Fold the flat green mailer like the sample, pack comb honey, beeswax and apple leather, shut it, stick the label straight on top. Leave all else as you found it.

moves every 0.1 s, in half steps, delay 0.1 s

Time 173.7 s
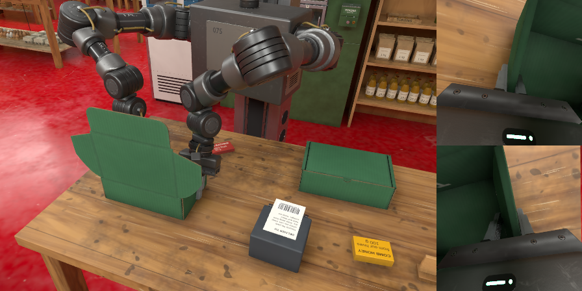C533 R432662449489594468406500534033e400562502 L487663430489594469406500534009e525556419

R484494504501500502490
R491496504501500502490
R494496502501500502490
R498498501501500502492
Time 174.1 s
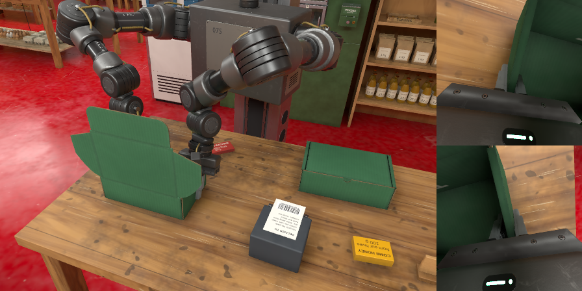C533 R430662450489594468406501534016e398562504 L487663430488594468406500534009e525556419

hold
hold
hold
R500500500498500501497
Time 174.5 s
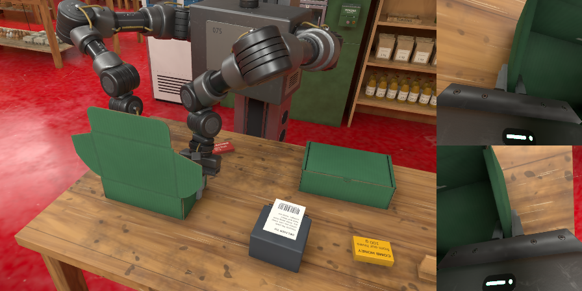C533 R430661450489594468406500534010e398561504 L487663430488594468406500534009e525556419

hold
R500498500500500500500
hold
hold
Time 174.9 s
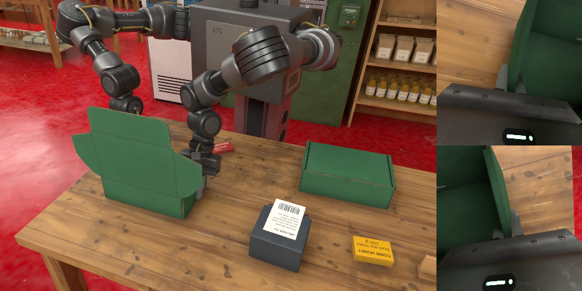C533 R430662450488594468406500534009e398561504 L487663430489594468406500534009e525556419

hold
R500514500
R500528500
R501538502
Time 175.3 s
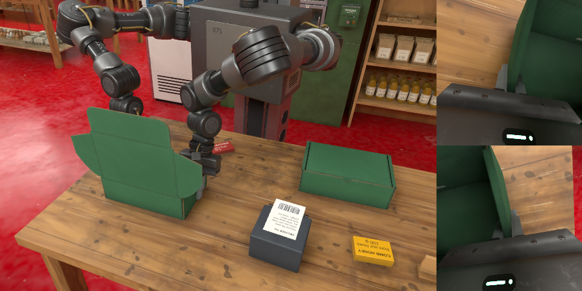C533 R430662449488594468406500534009e398562503 L487663430489594469406500533009e525556419

R499546503500500500503
R499544503
R497542503
hold
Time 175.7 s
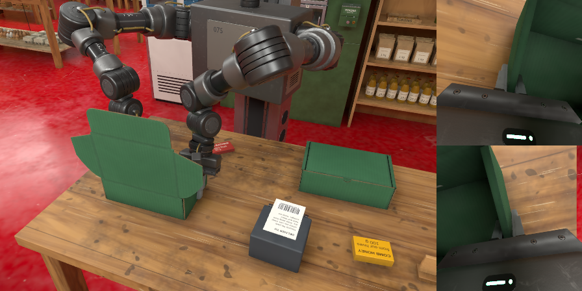C533 R430664450490595471406500533012e398563503 L487663430489595469406500533009e525556418

hold
hold
R495532498
R495520498
R495504498489500504531e497500503 L497498497498502501535
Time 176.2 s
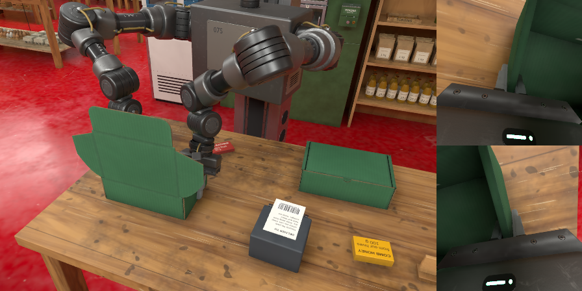C533 R430664450490596472406500533012e399563503 L487663430489594469406500533009e525556419

R496492495 L497492497
R499484496 L499488498
R499486498 L500488500
hold
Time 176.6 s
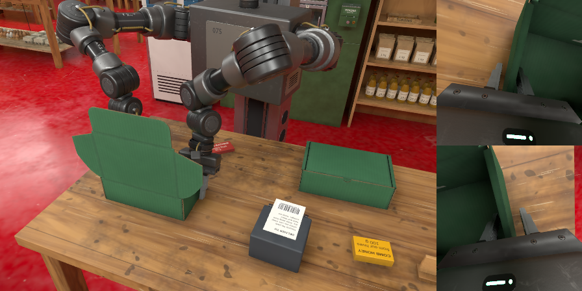C533 R430662450489594469406500533043e399562503 L487661430489594468406500534037e525555419

hold
hold
hold
hold
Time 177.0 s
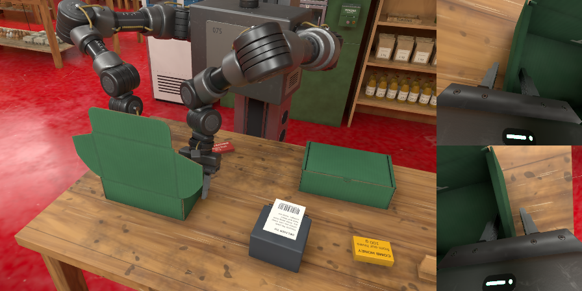C533 R430661449489594468406500533043e398561504 L487661430489594468406500534044e525554419

hold
hold
R501498502
R503496503
R503496503
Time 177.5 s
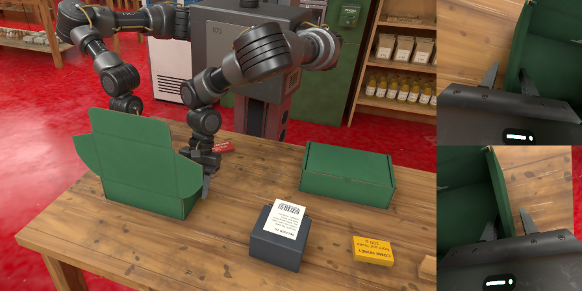C533 R430661450489594468406500533043e398561504 L487661430489594468406500534044e525554419

hold
hold
hold
R499464496 L499464496
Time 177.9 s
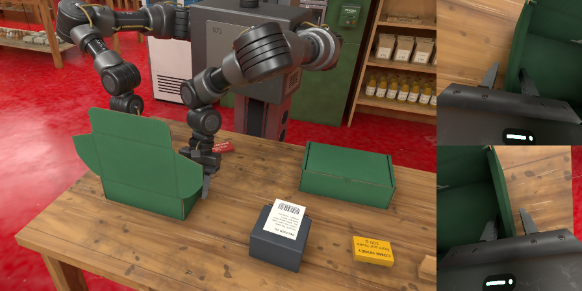C533 R430661450488594467406500533043e398561504 L487661430489594468406500534044e525554419

R497428493 L498428494500498500500
R496404491 L495404493e527420513
R496412495 L498412494e525426516
R496442495 L499444496e517454511
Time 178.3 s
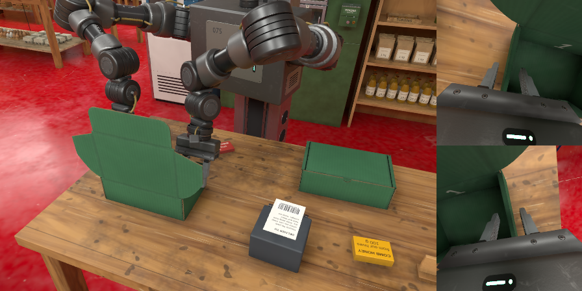C533 R430647449488594467406500533043e398552506 L486647429489594468406500533044e528545420

hold
L499500498
hold
hold
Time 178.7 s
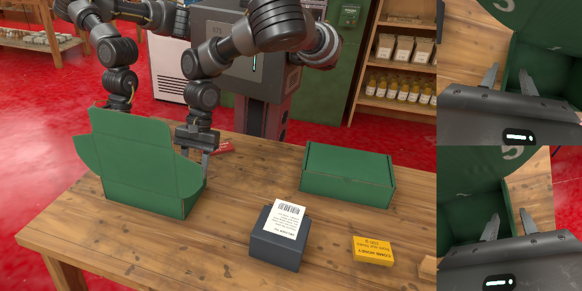C533 R429642448489594468406500533043e399547508 L486642428489594468406500533044e531539421

R523464515 L526464490
R547436527e526440505 L556434478500498500500
R577442543504508499500e541436490 L591440463501488502500
R597472557507518495520e556456467 L614474458506474504500
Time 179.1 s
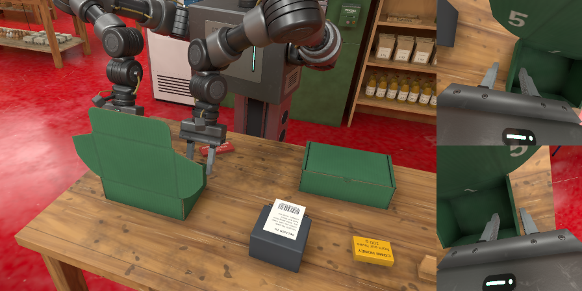C533 R434634452489594467406500534043e401542509 L492634426489594468405500532044e538534420

R603496561510528492500e564470454 L624498449508456505500
R599504560511534489500e571474451 L622504448511444506527
R600504564513536489500 L620502451513438506500
R603500567511536489500 L622500455513436506500
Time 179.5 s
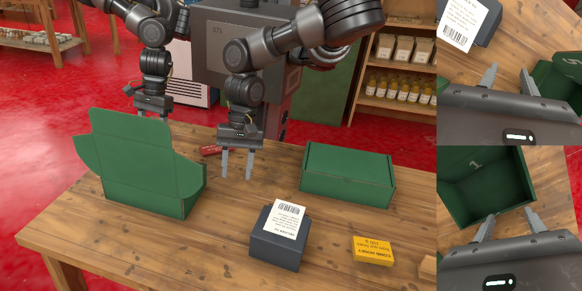C533 R455633464488596476415503552063e413534501 L517633415495596471400495501055e561532413

R607500566511536489500 L624500456513436506500e638518491
R605502564513536489500 L624500454513438506500e641518503
R604502563513536489500 L621500453513438506500e642524511
R605502564513538489500 L619500454513436506500e638532519
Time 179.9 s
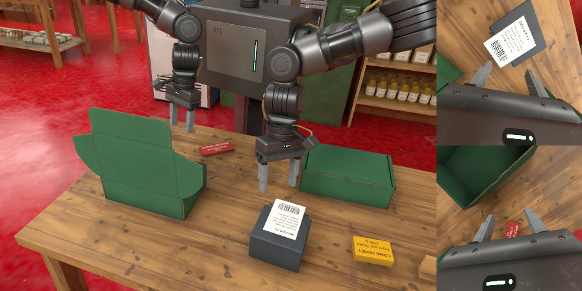C533 R476633477491599486430504572063e430531492 L542633406501598480410492457071e590535410

R605504564513536489500 L620500455513438506500e630538526
R604510563512536487500 L620500455513438506500e624544533
R593534556510536487500 L620500455511438506500e611546538
R579562549511534489500 L617504454511436506500e597548539
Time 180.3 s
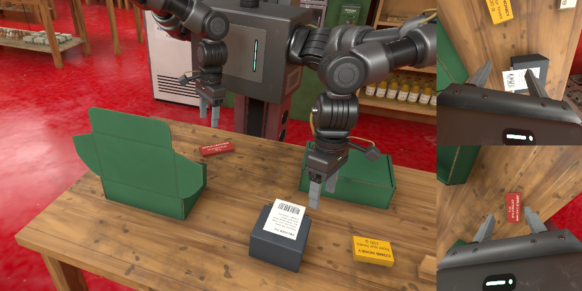C533 R497634489496600495451502587063e448530485 L566633397502600491438494422071e617543415

R554588533510524492500 L613518454513436506500
R531598518505512496500 L605540457512442504500
R509568507501504497500 L579574467507464502500
R501526502 L550594479502486499500e522562502
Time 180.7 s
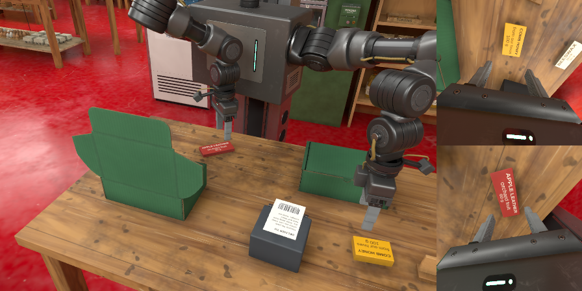C533 R507652495499600500464499593063e460545476 L588639388500600500475500403071e635554422

L524568491e509548496
L507526497497500499500e504522499
hold
hold
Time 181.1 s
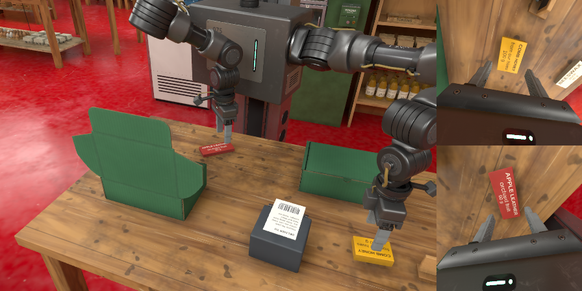C533 R507653495500600500464500593063e461548475 L593650386500600501478501402071e638563423

R500500500
hold
R500504500500500500497 L500504500500500500497
R499526498e494542490 L502528499
R499550496e488582481 L504554499e496526495
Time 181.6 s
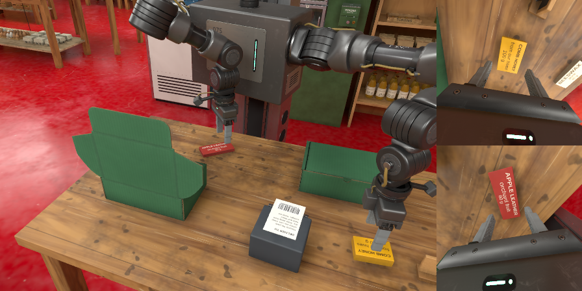C533 R507654495500600500464500593063e461549475 L593650386500600500478500402071e638563423

R501560497500500500497e491588482 L503572497500498500497e496538491
R499550498e496572489 L501570497500498500497e496540491
R500528500498500501497e495544493 L502546499
Re497518497 L501518502498500501496
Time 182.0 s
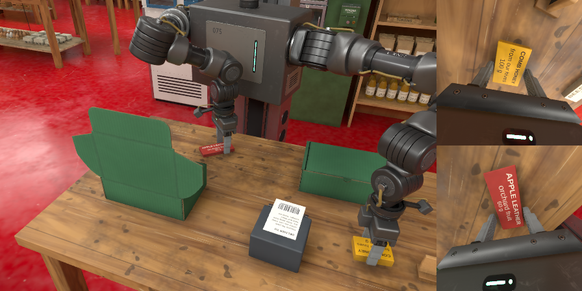C533 R507664495500600500464500593054e459564472 L594664386500600501479501402065e637569421

hold
R499500503500500500497 L499498503500500500497
hold
R500500500500500500497 L500500500500500500497
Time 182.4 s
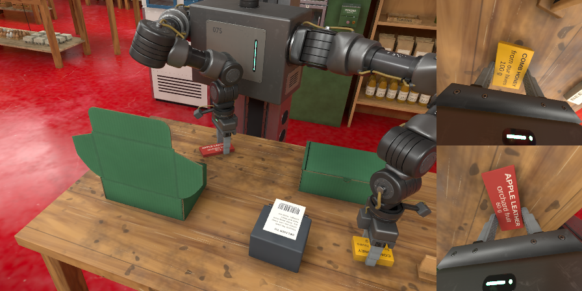C533 R507665495500600500464500593051e459566472 L594665386500600500479500402058e637571421

hold
R500500500500500500497 L500500500500500500497
hold
R500500500500500500497
L500500500500500500497
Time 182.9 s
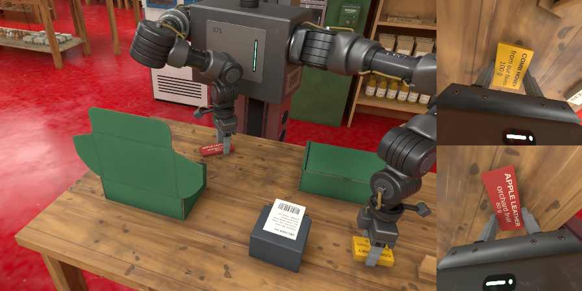C533 R507665495500600500464500593049e459567472 L594665386500600500479500402057e636571421

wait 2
R485462499 L498452501
R467426498500498500500 L496406501
R445418498500490500500 L486380508498502501500
R429434500500482500500 L476388516500504500500e498454505
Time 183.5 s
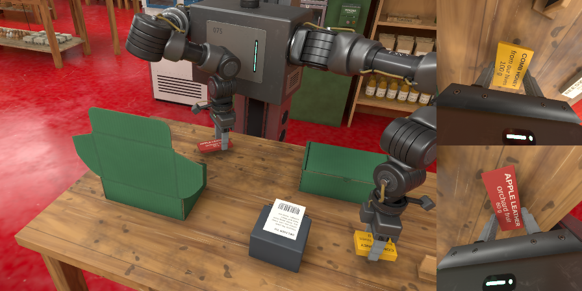C533 R504658494500600500464500593049e455560473 L594657386500600500479500402057e638569422

R415446497500470500500 L454402524500520500500e481438496
R405456494500462500500 L430418536501538497500e464430486
R399466494500458500500 L412446549501548497500e453440478
R397470495500456500500 L400468556500552500500e440448472
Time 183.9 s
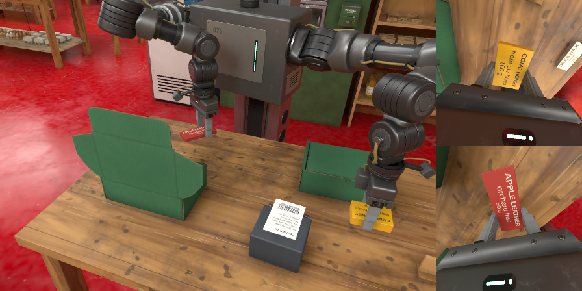C533 R488646494500600500447500585049e435549481 L585637390500600500466500406057e635558422

R397476495501456502500 L394486558500552500500
R397480495501456502500 L394494558500552500500
R395484494501456502500 L392500559503552501500
R395486494498456501500e406496590 L392500559503552501500e401466466
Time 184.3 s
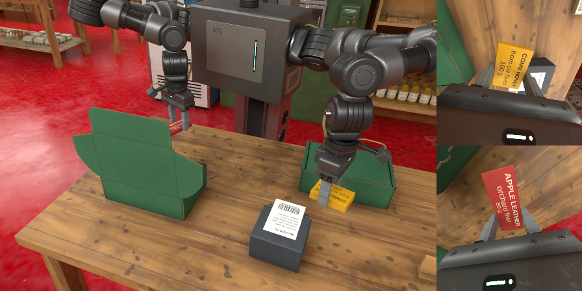C533 R467641493500600500424500565049e412546495 L565633402501600499435500424057e622549415

R393488495498454501500e423480594 L390500560501554502500e390464472
R397488495500456500500e434478594 L390498560500554500500
R428492496500470500500e459488565 L392498559500552500500
R469496497500486500500e486500525 L394500558501552502500
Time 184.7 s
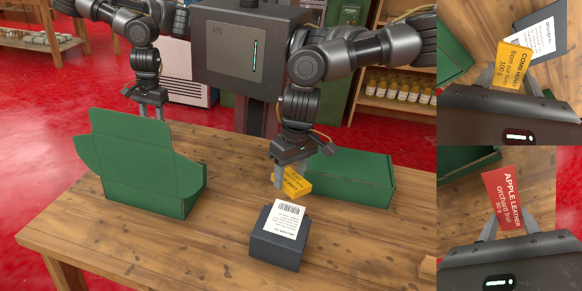C533 R446638492500600500408500539049e395544514 L544633414501600499412500452057e600542409

L394500558503552501500
L395500556503552501500
L393500555501552502500
R499500503 L389498552501552502500
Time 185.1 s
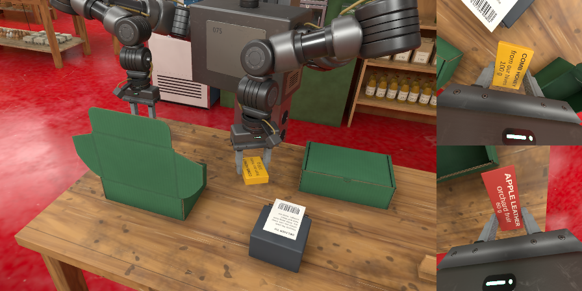C533 R442638491500600500406500533049e393544518 L522633425501600500401501487057e575538408

L386498549500552500500e379494526
L388498544500550500500e385492534
L389500539501538502500e391496540
L385500534501524502500
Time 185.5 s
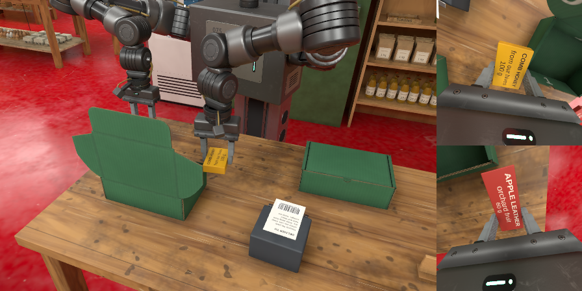C533 R442638491500600500406500533049e393544518 L500633435501600500403501523057e550537413

L384500528
L383500524
L388512520499500503500
L394530520
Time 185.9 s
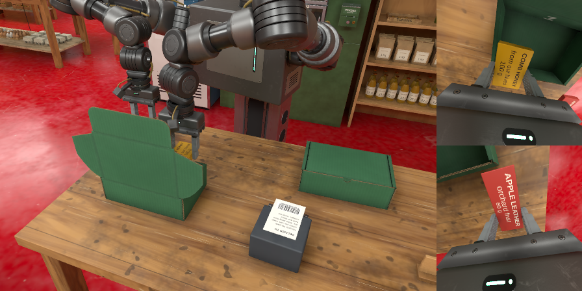C533 R442638491500600500406500533049e393544518 L476633441501600500406501533057e529539422

L426562514
L462594506e450566515
L489616500e466578500
L501620497e476582494
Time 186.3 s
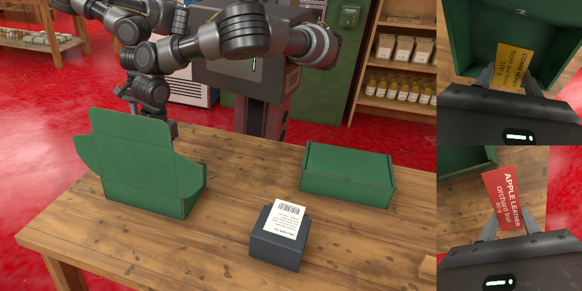C533 R442638491500600500406500533049e393544518 L460645445500600500406500534057e515549429

L504590499
L504552499
L502520499
L502506499500500500507
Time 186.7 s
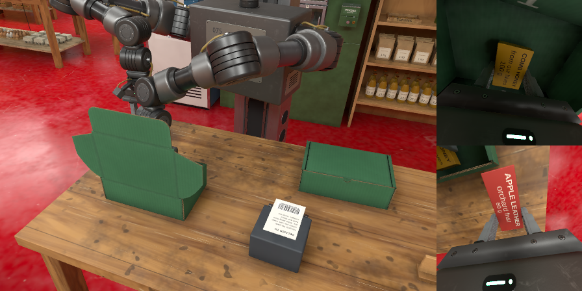C533 R442638491500600500406500533049e393544518 L460663445500600500406500534057e511561429

hold
L502500499
hold
hold
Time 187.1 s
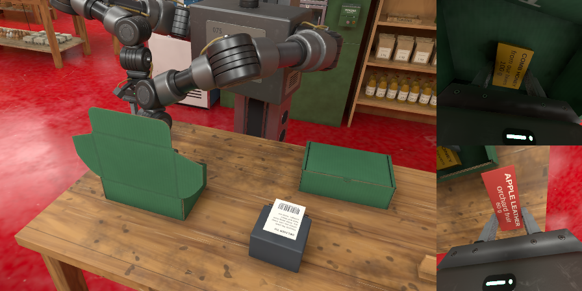C533 R442638491500600500406500533049e393544518 L460664444500600500406500534064e511562429

hold
L500450500
L500402500
L502372499
L510380498500498500500
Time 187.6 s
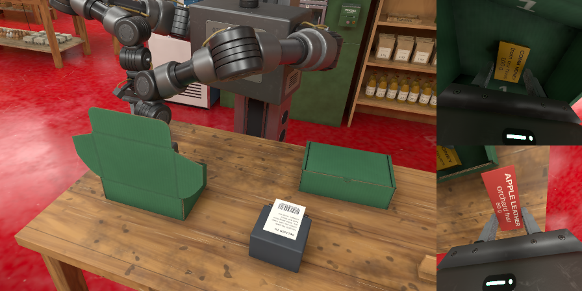C533 R442638491501600500406500533049e393544518 L460655444500600500406500534064e513556428

L541400488500488500500e549424489
L573428478499474498500
L602462469499460498500
L615486464500452500497
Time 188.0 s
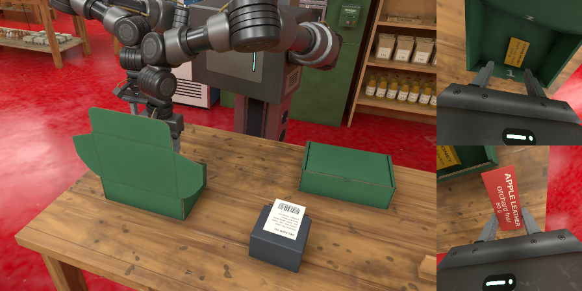C533 R442638491501600500406501533049e393544518 L467635442500600500403500526064e523541426

L619500458502446499500
L616502451502446499500e610502446
L609502443502446499497e610500457
L606500435499446498500
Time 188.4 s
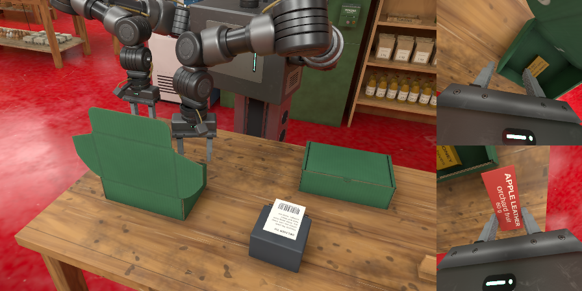C533 R442638491500600500406500533049e393544518 L490633434499600500400499491061e544540414

L600500427499448498500
L594500421499448498500
L590500416500448500500
L585500411500448500500
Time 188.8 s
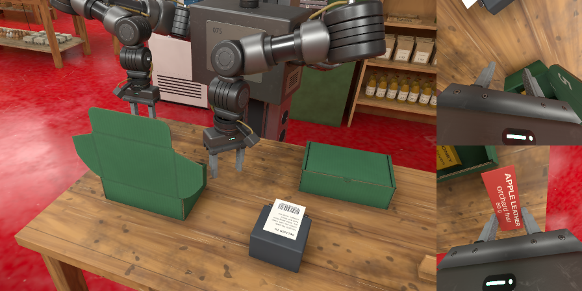C533 R442638491500600500406500533049e393544518 L511633419500600500411500455058e566541407

L583500410500446500500e588510496
L582500408499446498500
L580500407499448498500
L581500406500450500500
